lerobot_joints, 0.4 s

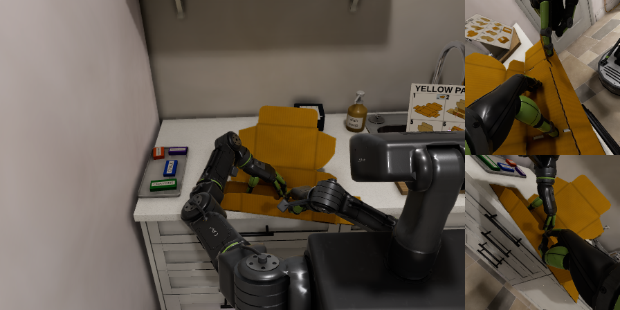R joints 51 -1 -62 109 10 -105 56, 439 95 969, 13 3 -99, 96 22 14, 0, tips 33 78 95, 28 113 120, 5 40 64, -10 38 59, -22 38 54. L joints 70 26 -56 48 98 -87 -79, 586 179 925, 1 -4 -100, 8 100 -3, 96, tips 16 12 123, 21 -106 124, 5 -107 125, -13 -107 122, -28 -104 102. Torso joints 428. Base. Camera -369 249 1744, 82 2 -56, 0 -100 -4
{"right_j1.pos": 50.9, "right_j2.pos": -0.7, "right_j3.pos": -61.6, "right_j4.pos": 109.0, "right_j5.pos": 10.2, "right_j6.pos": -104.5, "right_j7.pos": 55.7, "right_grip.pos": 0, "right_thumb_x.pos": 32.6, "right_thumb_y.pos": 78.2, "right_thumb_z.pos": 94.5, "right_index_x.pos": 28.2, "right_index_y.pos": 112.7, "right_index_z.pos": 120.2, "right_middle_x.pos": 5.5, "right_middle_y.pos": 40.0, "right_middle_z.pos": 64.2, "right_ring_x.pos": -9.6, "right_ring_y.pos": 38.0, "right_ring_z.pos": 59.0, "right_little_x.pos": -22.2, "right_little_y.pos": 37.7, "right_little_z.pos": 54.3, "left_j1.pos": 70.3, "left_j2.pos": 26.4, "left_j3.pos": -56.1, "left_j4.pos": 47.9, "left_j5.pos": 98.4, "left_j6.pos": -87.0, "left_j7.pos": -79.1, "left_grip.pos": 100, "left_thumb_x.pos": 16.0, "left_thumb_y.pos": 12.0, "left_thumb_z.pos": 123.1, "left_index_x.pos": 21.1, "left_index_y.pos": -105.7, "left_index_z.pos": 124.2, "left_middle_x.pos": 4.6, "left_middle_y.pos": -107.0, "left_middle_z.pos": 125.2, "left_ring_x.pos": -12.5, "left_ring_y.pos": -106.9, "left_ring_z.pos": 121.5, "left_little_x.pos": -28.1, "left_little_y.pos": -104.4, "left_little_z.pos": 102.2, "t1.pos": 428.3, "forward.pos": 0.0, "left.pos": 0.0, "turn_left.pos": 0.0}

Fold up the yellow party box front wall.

{"right_j1.pos": 55.5, "right_j2.pos": 11.0, "right_j3.pos": -67.2, "right_j4.pos": 122.0, "right_j5.pos": 24.2, "right_j6.pos": -99.5, "right_j7.pos": 58.1, "right_grip.pos": 0, "right_thumb_x.pos": 32.7, "right_thumb_y.pos": 78.4, "right_thumb_z.pos": 95.2, "right_index_x.pos": 29.2, "right_index_y.pos": 109.8, "right_index_z.pos": 121.4, "right_middle_x.pos": 5.5, "right_middle_y.pos": 40.0, "right_middle_z.pos": 64.9, "right_ring_x.pos": -9.7, "right_ring_y.pos": 37.6, "right_ring_z.pos": 58.8, "right_little_x.pos": -22.1, "right_little_y.pos": 37.6, "right_little_z.pos": 54.6, "left_j1.pos": 69.5, "left_j2.pos": 26.0, "left_j3.pos": -56.7, "left_j4.pos": 46.6, "left_j5.pos": 97.9, "left_j6.pos": -87.1, "left_j7.pos": -80.2, "left_grip.pos": 92, "left_thumb_x.pos": 15.7, "left_thumb_y.pos": 6.0, "left_thumb_z.pos": 124.1, "left_index_x.pos": 21.1, "left_index_y.pos": -105.7, "left_index_z.pos": 124.2, "left_middle_x.pos": 5.7, "left_middle_y.pos": -101.0, "left_middle_z.pos": 127.1, "left_ring_x.pos": -12.5, "left_ring_y.pos": -106.9, "left_ring_z.pos": 121.5, "left_little_x.pos": -28.1, "left_little_y.pos": -104.4, "left_little_z.pos": 102.2, "t1.pos": 428.4, "forward.pos": 0.0, "left.pos": 0.0, "turn_left.pos": 0.0}
